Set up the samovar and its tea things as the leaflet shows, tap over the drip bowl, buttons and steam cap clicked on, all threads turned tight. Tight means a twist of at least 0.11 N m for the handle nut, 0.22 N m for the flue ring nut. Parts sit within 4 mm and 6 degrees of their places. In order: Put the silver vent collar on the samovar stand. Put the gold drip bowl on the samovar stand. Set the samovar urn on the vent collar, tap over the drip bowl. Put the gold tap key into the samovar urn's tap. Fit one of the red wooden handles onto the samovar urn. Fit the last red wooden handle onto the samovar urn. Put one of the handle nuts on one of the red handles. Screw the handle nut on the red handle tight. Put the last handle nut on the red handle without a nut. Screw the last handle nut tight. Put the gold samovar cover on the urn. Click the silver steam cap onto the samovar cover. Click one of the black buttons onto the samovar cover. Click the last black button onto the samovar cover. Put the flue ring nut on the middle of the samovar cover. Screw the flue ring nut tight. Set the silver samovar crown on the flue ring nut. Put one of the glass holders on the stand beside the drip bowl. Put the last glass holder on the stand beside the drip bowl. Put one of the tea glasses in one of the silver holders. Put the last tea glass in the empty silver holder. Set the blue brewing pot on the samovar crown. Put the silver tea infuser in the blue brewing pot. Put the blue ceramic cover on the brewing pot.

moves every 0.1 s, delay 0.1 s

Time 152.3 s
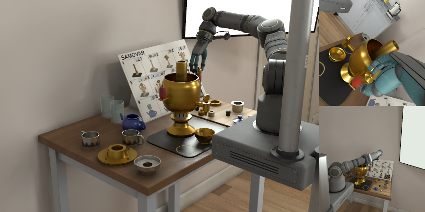C521 R538626685499600500448499414033t513517604i520563605m506563605e592584644

R500499499500495499500
Rt500503500i500498500m500498500
Rt500508500i500493500m500492500
Rt500511500i500489500m500489500
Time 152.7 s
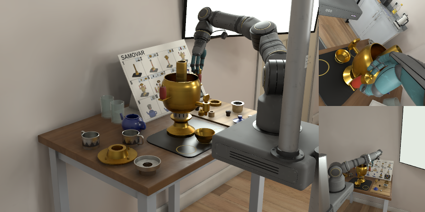C521 R538626685499600500452499412029t513519604i520561605m506561605e590585645

Rt500505500i500494500m500495500
Rt500503499i500501500m500501500
Rt501509497i499501499m499499498
Rt501515495i499497498m499496497
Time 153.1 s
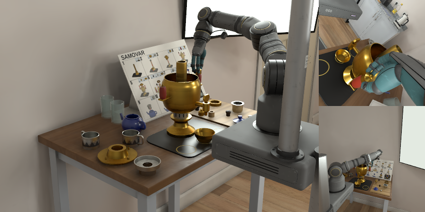C521 R538626685499600500452499412021t513522604i520556605m506556605e590585645

Rt501513496
Rt501513496i500494499m500494498
R500499498500502500500
R501499498500507500500t501511497i500495499m500495499
R502499498500524500500t501510497i499497499
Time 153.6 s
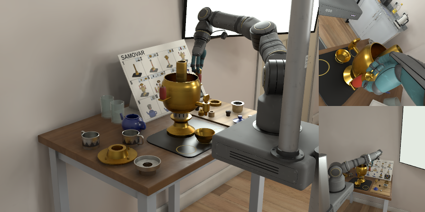C521 R538626685499600500451499413017t513525604i520555604m505556604e592584644

R501499499500544500500t500508498i499498500m500497500e550478486
R501499499500557500500t501509498m500496499
R500499499500562500500t501511497i499496499
R500499499500562500500t501513497i499495499m500494498
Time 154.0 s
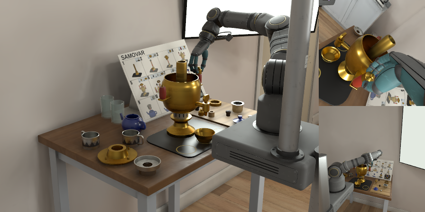C521 R538626685500600500418500443018t512525604i520555605m505556605e605578641

R500499499500562501500t501513496
R500499499500562501500t501514496i500494499m500493498
R500500499500562501500i500493498
R500501499500562500500
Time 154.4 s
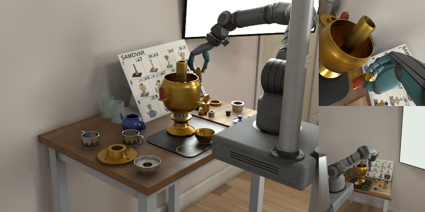C521 R538626685500600500404500527017t512525604i520555605m505556605e614557622

R500500500500559500500
R500498501501541500500
R500497501501520501500t503514496i499495499m500492498
hold
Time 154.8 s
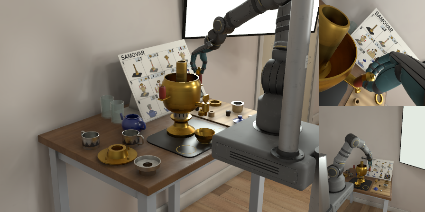C521 R538626684500600499438500579017t511525604i520554605m505556605e597544609

Rt503509497i499497499m500494498
hold
Rt501507498i499497499m500496498
Rt500503500i500499500m500499500
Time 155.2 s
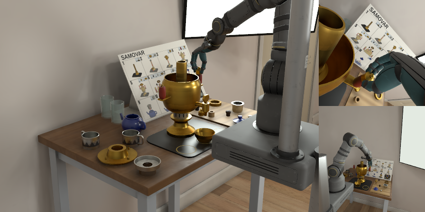C521 R538626684499600500440500580017t513525604i520555605m506556605e597543608

Rt499500500i500501500m500501500
Rt499499500i500501500m500502500
Rt500499500i500502500m500502500
Rt500498500i500502500m500503500
Rt500494500i500506500m500505500
Rt500493500
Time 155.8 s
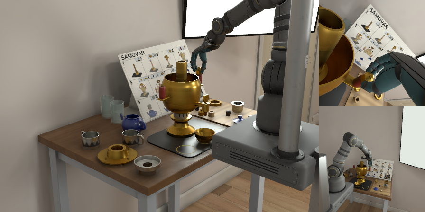C521 R538626684499600500440500580023t513522604i520557605m506559605e597543608

Rt500495500
hold
R500500501500499500500
R499500500500494500500
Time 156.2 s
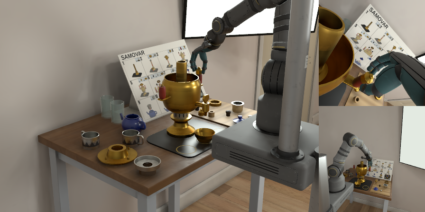C521 R538626684499600500440500580033t513517604i520562605m506563605e597543609

R498501499500485499500e516507512
R498501499500467499500
R499500500500451500500e551541541
R501498502500441501500
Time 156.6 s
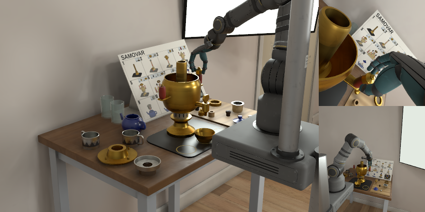C521 R538626684501600500421501561033t513517604i520562605m506563605e608550617

R501498502500438501500
R500500501500437501500
R500501501499437501500
R500502500499438500500
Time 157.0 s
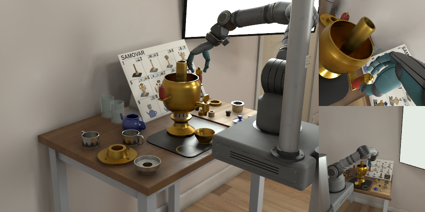C521 R538625684500600501401500488033t513517604i520562605m506563605e614572634

R499501500500438499500
R499501499500437499500
R499501499499441499500e430519515
R499501498499459499500
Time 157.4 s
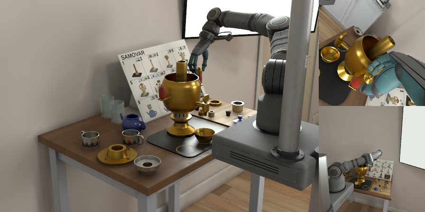C521 R538626685499600501431500427033t513517604i520562605m506563605e600582643

hold
R500499499
Rt500503500i500498500m500497500
Rt500509500i500492500m500492500
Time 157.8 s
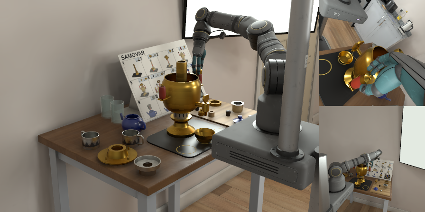C521 R538626684499600500461499408033t513517604i520562605m506563605e588584644

Rt500507500m500493500
Rt500505499i499498500m499498499
Rt501509497i499499499m499499498
Rt501514496i499497499m499497498
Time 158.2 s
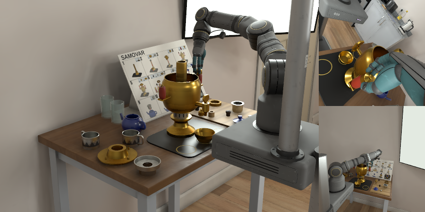C521 R538626684500600500461500408022t513521605i520556605m506556605e587584644

Ri499496499
Rt501513496i499494498m500495499
R499499499500503500500t501513496i499493498
R499499500500520500500
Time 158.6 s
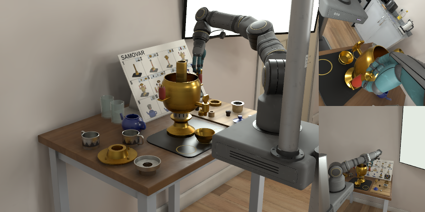C521 R538626684500600500461500408017t513525604i519556605m505554604e588584644

R499499500500539500500m500496499
R500499499500552500500t501513496e556473483
R500499498500556501500t501514496
R500499498500558501500
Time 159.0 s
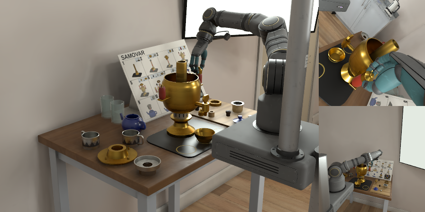C521 R538626685500600500423500436017t512525604i519555604m505554604e605576640

R499499499500558501500
R499499499500558501500
R499499499500557501500
R499499499500557500500t505514496e483447455
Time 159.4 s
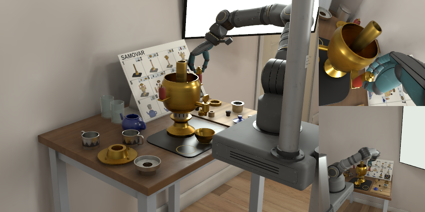C521 R538626685500600500400500495016t511525604i519555604m505554604e614565630

R498500499499557500500
R498501499500555500500
R499501500500552500500
R499498500501538500500t508514496m500494498
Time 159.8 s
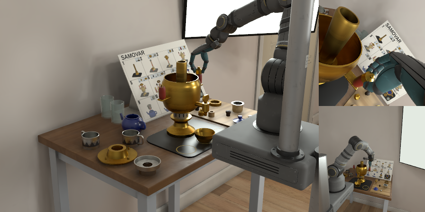C521 R538626684500600499421501561016t509525603i519555604m505555604e604547614

R498496500501521501500
Rt511514496i499495499
R499498500501502500500
hold
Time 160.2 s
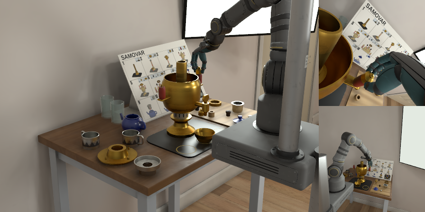C521 R539626684499600499446500584016t508526603i520555605m505554604e592542606

Rt511514496i499493498
Rt510512496i499494498m500495498
Rt505505499i499497499m500498499
Rt499500500i499500500m500501500
Rt500499500i500501500
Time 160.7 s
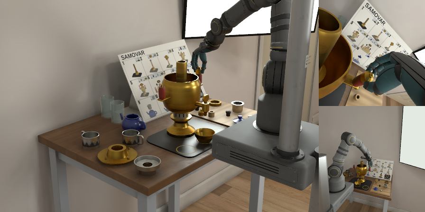C521 R539626684500600500447500585017t509526603i520556605m505554604e592542606

Rt500498500i500502500m500502500
Rt501498500i500503500m500502500
Rt501497500i500504500m500503500
Rt503494500i500504500m500506500
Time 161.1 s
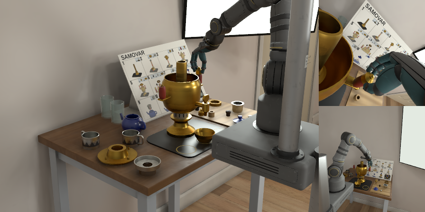C521 R538626684500600500447500585022t508523604i520558605m505558605e592542606

Rm500506500
Rt503495501m500504501
Rt502498501i500501501m500501501
R500501501500495500500t502499501
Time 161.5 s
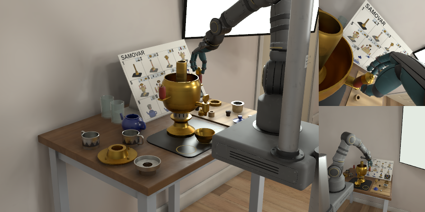C521 R538626684500600500447500585033t511516604i520562605m505563605e592542606

R500501500500488500500i500501500
R500501500499477500500
R500500500499467500500
R500499501500461500500
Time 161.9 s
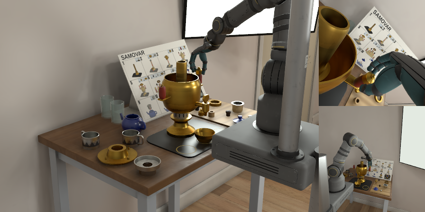C521 R538626684500600499432501573034t512516605i520562605m505563606e597543609

R500498501501459501500
R500498501501468501500
R500499501500483501500
hold
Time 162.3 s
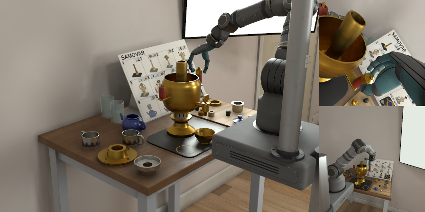C521 R538626684500600501406500534034t513516605i520563605m505563606e612555621

Rt500502500m500498500
Rt500508500i500494501m500493500
Rt500511500i500489501m500488500
Rt500506500i500489500m500494500
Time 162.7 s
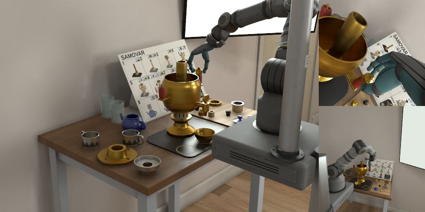C521 R538626684500600500406500534023t513522605i520558606m505557606e612555622

Rt500500499i500493499m500494499
Rt500507498i499497499m500496498
Rt501515496i499495498m500493497
Rt502520494i499494498m500492497
Rt501517495i499495498m500493497
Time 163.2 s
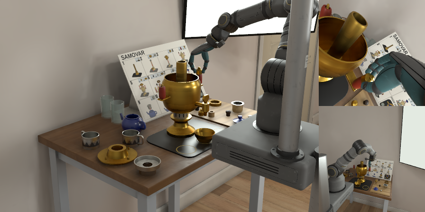C521 R538626684500600500406500534017t513523605i520552605m505555606e612555622

R500500501500513500500i499495498m500492497
R500500500499531499500
R500501500499545499500t502515496
R499501500500549499500t504516495i499494498m499490496
